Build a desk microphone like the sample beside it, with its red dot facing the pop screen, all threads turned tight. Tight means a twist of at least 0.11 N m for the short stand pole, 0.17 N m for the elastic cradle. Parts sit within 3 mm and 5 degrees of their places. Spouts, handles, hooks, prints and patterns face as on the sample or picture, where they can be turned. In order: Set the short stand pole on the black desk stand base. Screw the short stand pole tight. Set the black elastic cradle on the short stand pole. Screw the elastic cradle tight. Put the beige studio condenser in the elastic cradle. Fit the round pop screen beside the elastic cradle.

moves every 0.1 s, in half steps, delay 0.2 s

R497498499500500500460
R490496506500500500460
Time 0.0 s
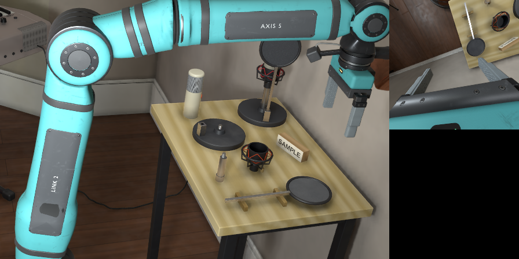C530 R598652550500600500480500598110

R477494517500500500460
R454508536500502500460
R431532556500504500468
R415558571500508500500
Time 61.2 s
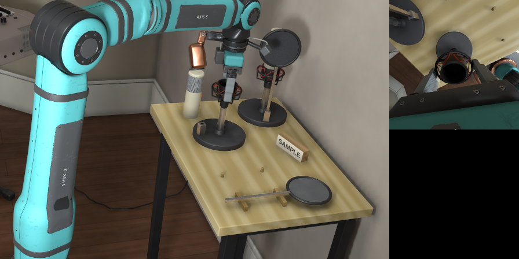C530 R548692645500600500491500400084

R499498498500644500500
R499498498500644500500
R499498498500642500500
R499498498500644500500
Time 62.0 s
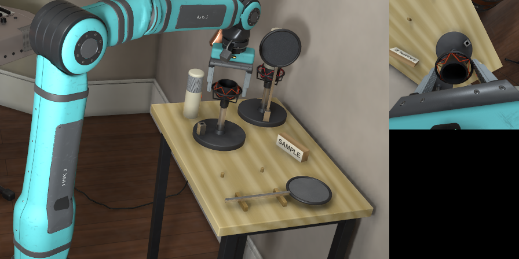C530 R548692644500600500400500509084

R499498498500470500500
R499498498500412500500
R498496497502372499500
R498496497502360499500
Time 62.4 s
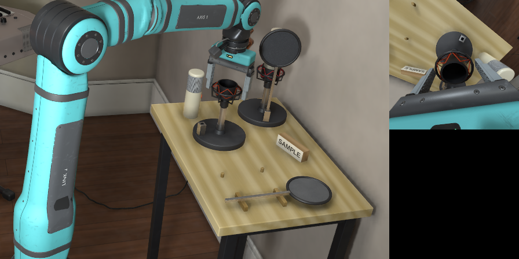C530 R548692645500600500408500538095

R498496497500356500500
R499498498500356500500
R499498498498356501500
R499498498500356500500
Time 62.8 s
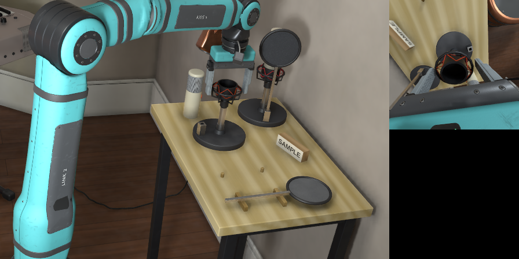C530 R548692644500600500408500460095

R498496497500356500500
R499496498500356500500
R499496498500358500500
R499498498500364500500
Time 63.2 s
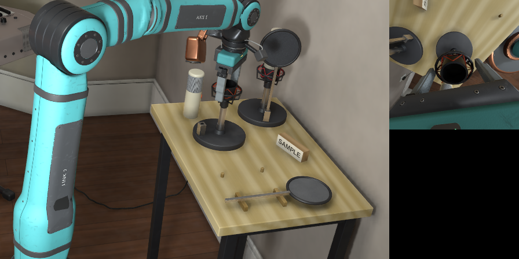C530 R548692644500600500469500405095

R499498498500404500500
R498498497500456500460
R499498498500530500460
R498498497500588500460
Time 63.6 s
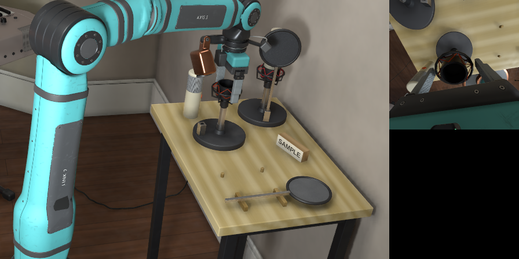C530 R548692644500600500535501406095

R498498497500626500490
R498498497500640500490
R499498498500644500490
R499498498500644500500
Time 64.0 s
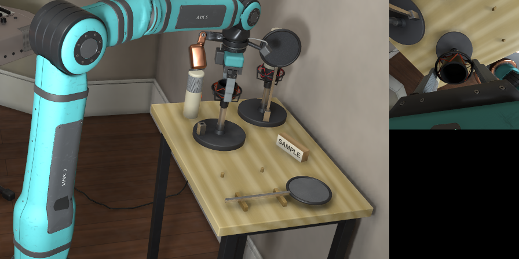C530 R548692644500600500502500400084

R499498498500644500500
R499498498500644500500
R499498498500644500500
R499498498500644500500
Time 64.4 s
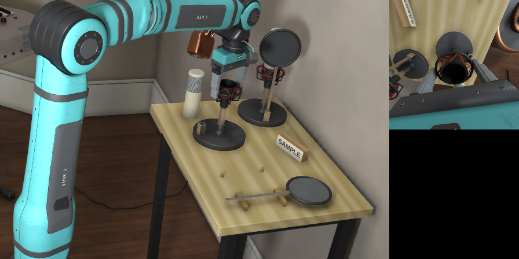C530 R548692644500600500420500440084

R499498498500642500500
R499498498500636500500
R499498498500596500500
R499498498500544500511
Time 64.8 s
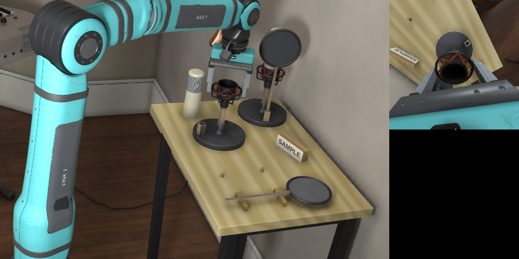C530 R548692644500600500400500509084

R499498498500470500500
R499498498500412500500
R499496498500374500500
R498496497501360502500
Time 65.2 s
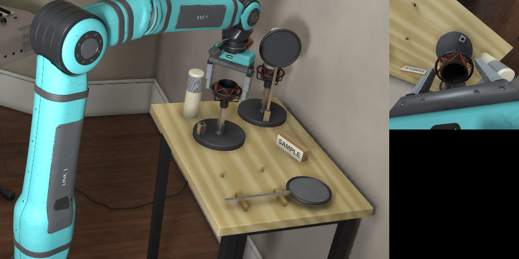C530 R548692644500600500410500544095

R498496497501356502500
R498498497501356502500
R499498498500356500500
R499498498500356500500
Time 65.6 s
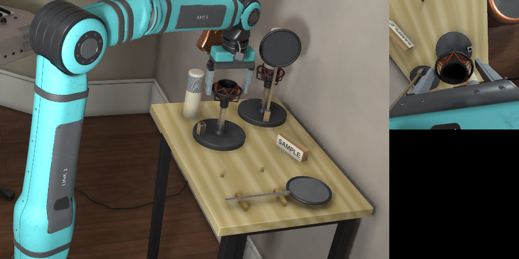C530 R548692644500600500408500460095

R499498498500356500500
R499496498500356500500
R499496498500356500500
R499496498500364500500
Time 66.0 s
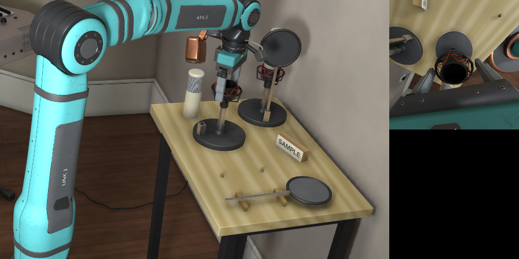C530 R548692644500600500459500409095

R499498498500404500500
R499498498500448500500
hold
hold
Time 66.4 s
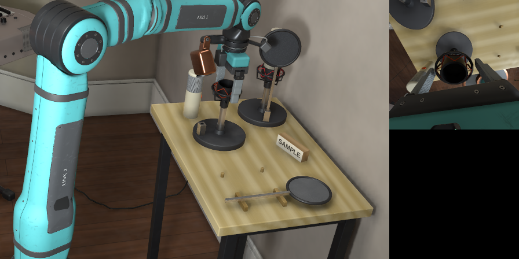C530 R548692645500600500538500408095

hold
hold
R498498497500548500460
R498498497500594500460
R498498497500632500460
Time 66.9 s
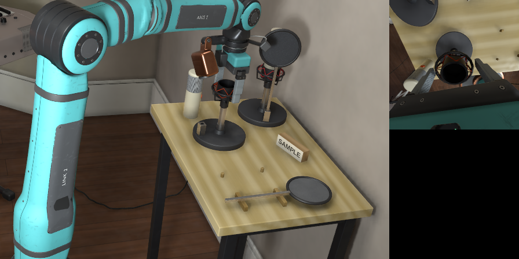C530 R548692645500600500542500409095

R498498497500642500490
R498498497500644500490
R499498498500644500490
R499498498500642500500
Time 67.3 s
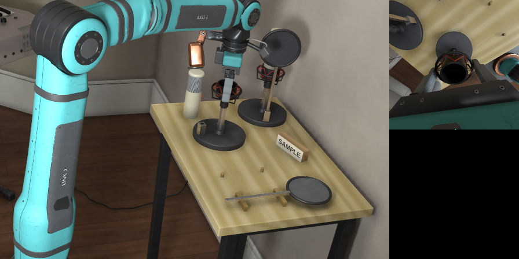C530 R548692644500600500481500402084

R499498498500642500500
R499498498500642500500
R499498498500644500500
R499498498500644500500
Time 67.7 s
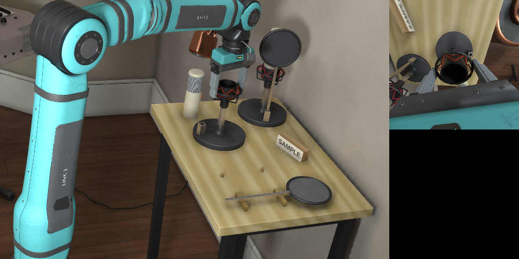C530 R548692644500600500420500440084

R499498498500636500500
R499498498500596500500
R499498498500544500511
R499498498500470500500
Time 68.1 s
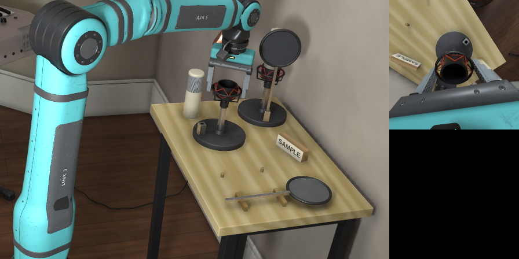C530 R548692644500600500404500529084

R499498498500412500500
R499496498500372500500
R498496497500360500500
R498496497500356500500
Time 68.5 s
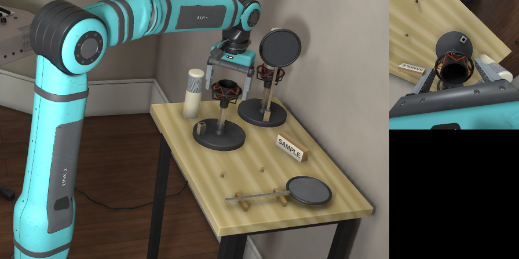C530 R548692645500600500408500538095

R498496497500356500500
R499496498500356500500
R499498498500356500500
R499498498500356500500
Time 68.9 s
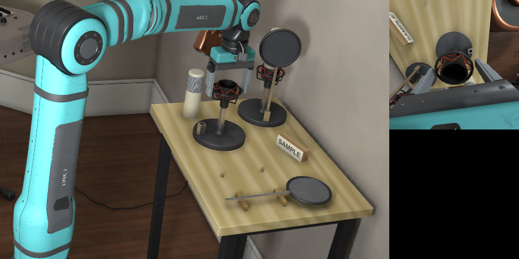C530 R548692644500600500408500460095

R499498498500358500500
R499496498500358500500
R499496498500364500500
R499498498500402500500
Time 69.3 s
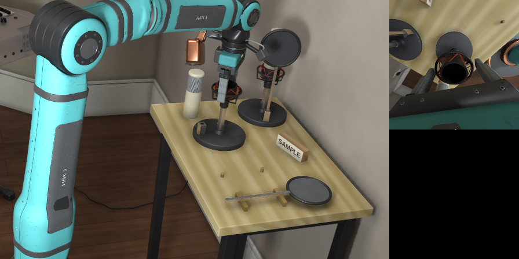C530 R548692644500600500479500402095

R498498497500456500460
R498498497500530500460
R498498497500590500460
R498498497498628501490
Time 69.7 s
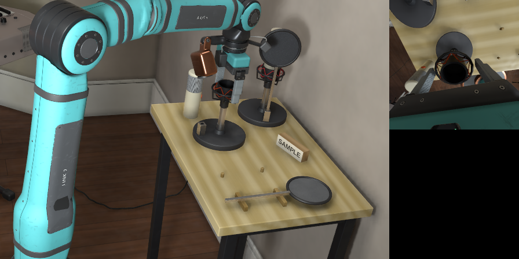C530 R548692644500600500540501408089

R498498497498642501490
R499498498500644500490
R498498497500644500500
R499498498500642500500
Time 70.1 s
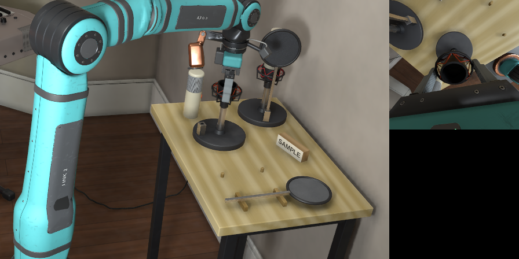C530 R548692645500600500492500400085

R499498498500644500500
R499498498500644500500
R499498498500644500500
R499498498500642500500
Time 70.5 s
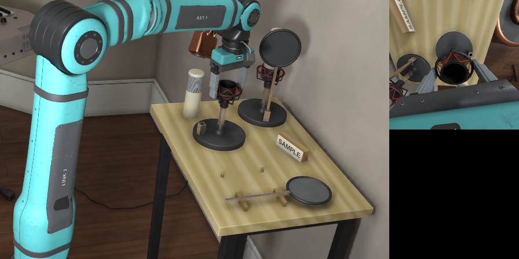C530 R548692644500600500414500449085

R499498498500634500500
R499498498500596500500
R499498498500544500511
R499496498500470500500
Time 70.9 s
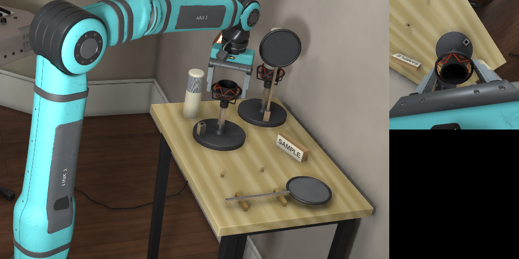C530 R548692644500600500402500519085

R499496498500412500500
R498496497500374500500
R498498497501360502500
R499498498501356502500
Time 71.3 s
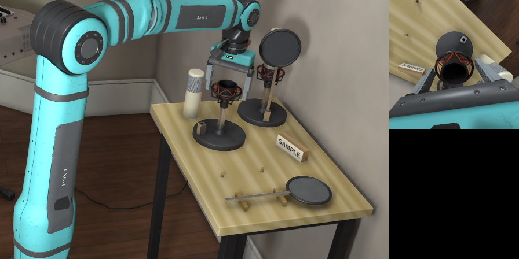C530 R548692645500600500407500538096

R499498498501356502500
R499496498500356500500
R498496497500356500500
R499496498500356500500
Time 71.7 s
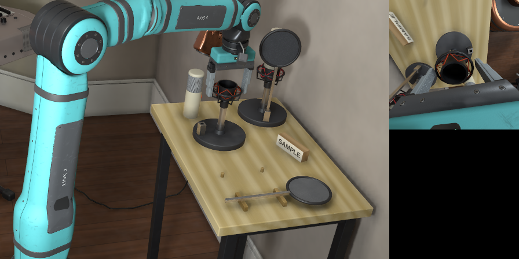C530 R548692645500600500413500450096

R499498498500356500500
R499498498500358500500
R499498498500364500500
R498496497500404500500
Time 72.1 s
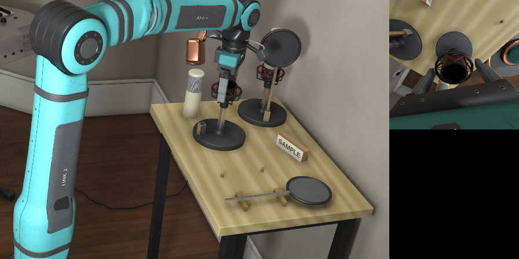C530 R548692644500600500469500405096

R499498498500448500500
hold
R499498498
hold
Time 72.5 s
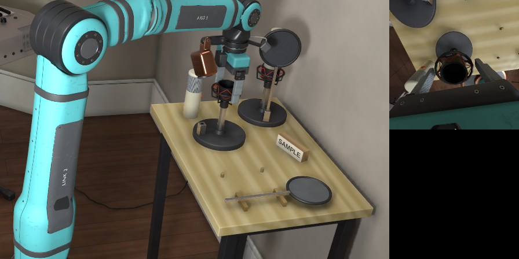C530 R548692644500600500540500408096

hold
R498496497500546500460
R498496497500594500460
R498498497500632500460
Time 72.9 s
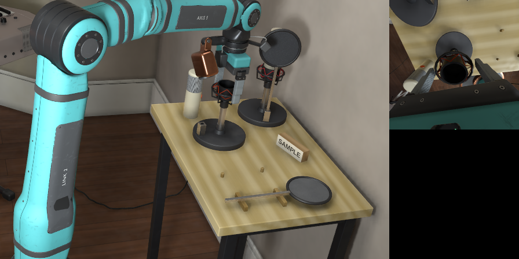C530 R548692644500600500541500409093

R498498497500642500490
R499498498500644500490
R499498498500644500490
R499498498500644500500
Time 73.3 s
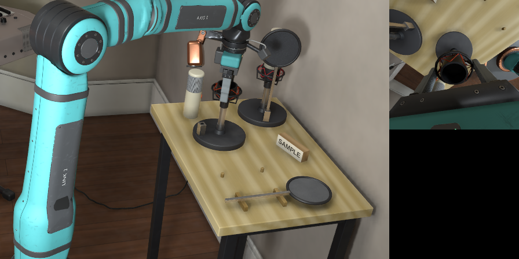C530 R548692644500600500471500404085

R499498498500642500500
R499498498500642500500
R499498498500642500500
R499498498500644500500
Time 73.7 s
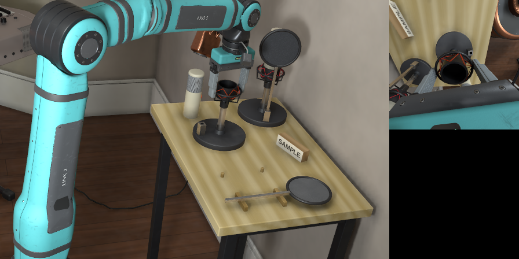C530 R548692644500600500409500458085

R499498498500636500500
R499498498500598500500
R499498498500544500511
R499498498500470500500
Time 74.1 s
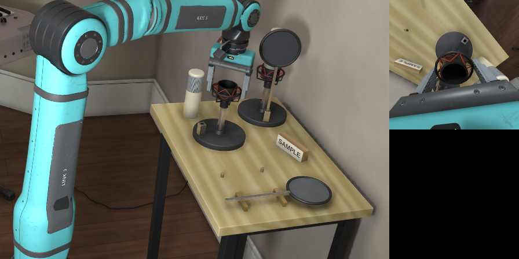C530 R548692644500600500404500529085

R499498498500410500500
R499496498500372500500
R498496497500360500500
R498496497500358500500
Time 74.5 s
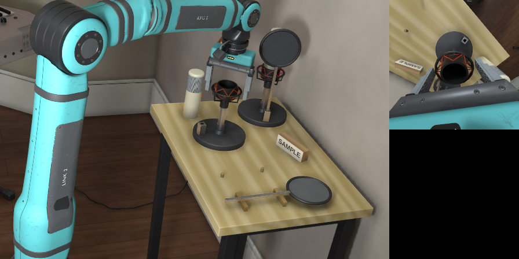C530 R548693645500600500402500521096

R498498497500356500500
R499496498500356500500
R499496498500356500500
R499496498500356500500
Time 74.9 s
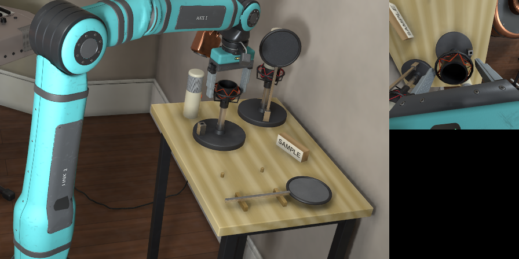C530 R548692644500600500419500442096

R499498498500356500500
R499498498500356500500
R499498498500364500500
R499498498500404500500
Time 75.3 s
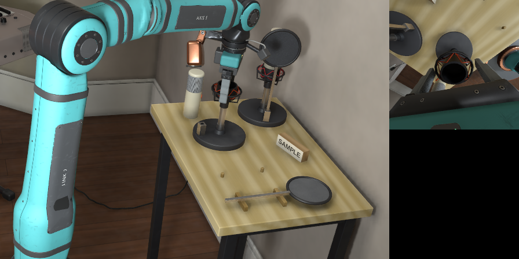C530 R548692644500600500489500401096

R498498497500456500460
R498498497500530500460
R498496497500588500460
R498496497500628500490
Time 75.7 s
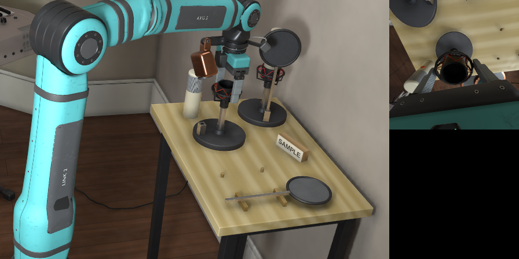C530 R548692645500600500539500408085

R498496497500642500490
R498496497500644500490
R499496498500644500500
R499496498500644500500
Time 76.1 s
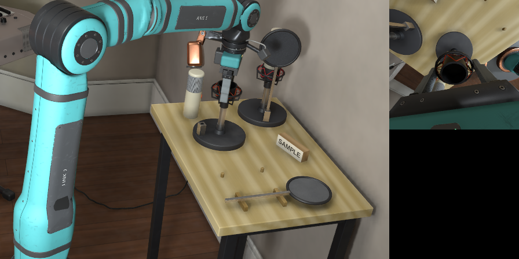C530 R548692644500600500481500402085

R499496498500644500500
R499496498500644500500
R499496498500642500500
R499496498500642500500
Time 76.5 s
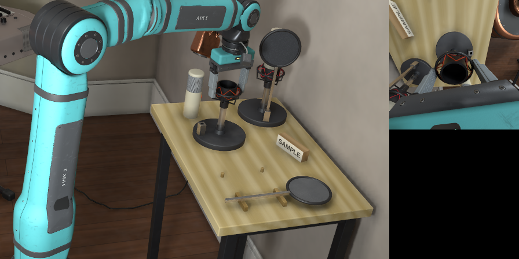C530 R548693644500600500414500449085

R499496498500636500500
R499496498500598500500
R499496498500544500511
R499496498500470500500
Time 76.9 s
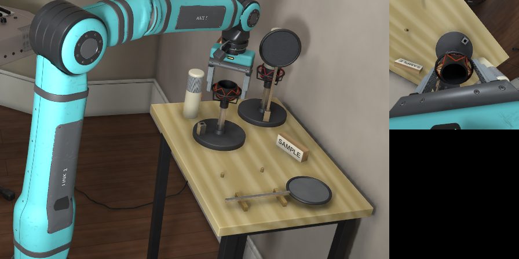C530 R548693644500600500407500537085

R499496498500412500500
R499498498500374500500
R498498497500360500500
R498498497501356502500
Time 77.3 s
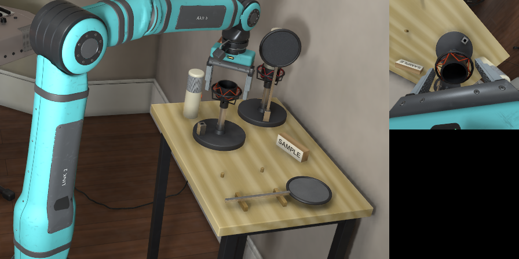C530 R548692644500600500405500530096

R498498497501356502500
R499498498500356500500
R499498498500356500500
R499496498500356500500
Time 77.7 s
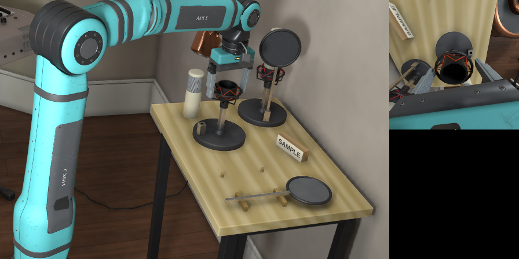C530 R548692644500600500413500451096

R499496498500356500500
R499496498500356500500
R499498498500364500500
R499498498500404500500
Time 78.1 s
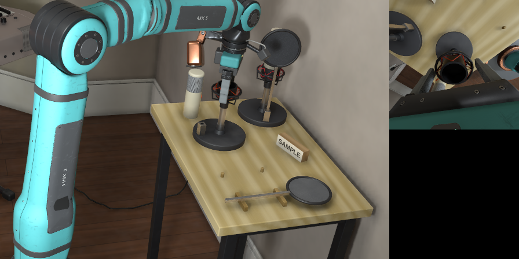C530 R548692644500600500479500402096

R499498498500448500500
hold
hold
hold
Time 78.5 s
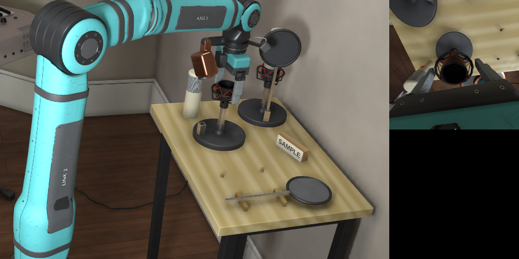C530 R549693645500600500540500408096

hold
R498498497500548500460
R498498497500594500460
R498498497500632500460
R498498497500642500490
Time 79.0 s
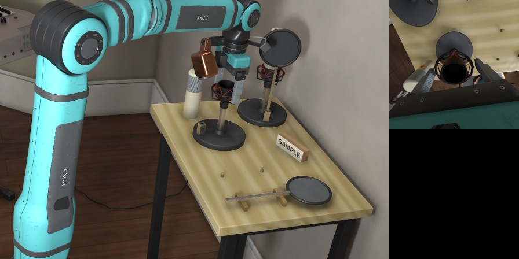C530 R548693645500600500538500407085

R499498498500644500490
R499498498500644500490
R499498498500642500500
R499498498500642500500
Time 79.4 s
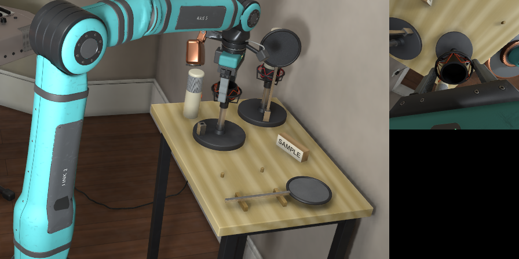C530 R548693644500600500461500408085

R499498498500642500500
R499498498500644500500
R499498498500644500500
R499498498500636500500
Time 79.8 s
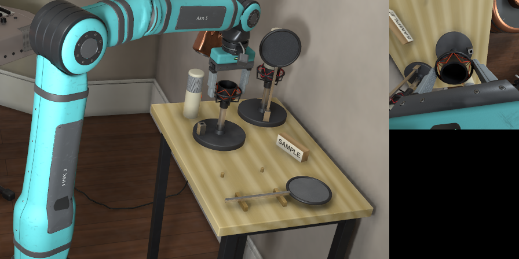C530 R548693644500600500406500467085

R499498498500596500500
R499498498500552500500
hold
hold
